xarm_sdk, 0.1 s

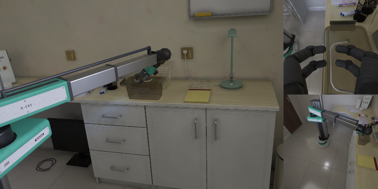R 339 887 139, -75 0 -66, -1 100 0, 18, tips 18 -17 131, 18 17 130, -18 18 131, -18 -18 130. Camera 924 -694 695, -32 88 -36, 95 30 -10
arm.set_servo_cartesian([338.6, 887.0, 138.7, 179.8, -48.6, -179.4])
arm.set_gripper_position(122)
arm.move_thumb(18.4, -16.9, 130.6)
arm.move_index(18.4, 17.3, 130.4)
arm.move_middle(-18.4, 17.6, 130.6)
arm.move_ring(-18.4, -17.6, 130.5)

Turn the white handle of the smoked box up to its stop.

arm.set_servo_cartesian([338.4, 887.1, 138.4, 179.9, -48.7, -179.5])
arm.set_gripper_position(66)
arm.move_thumb(18.4, -13.2, 130.7)
arm.move_index(18.4, 12.3, 130.4)
arm.move_middle(-18.4, 13.2, 130.3)
arm.move_ring(-18.4, -12.9, 130.3)
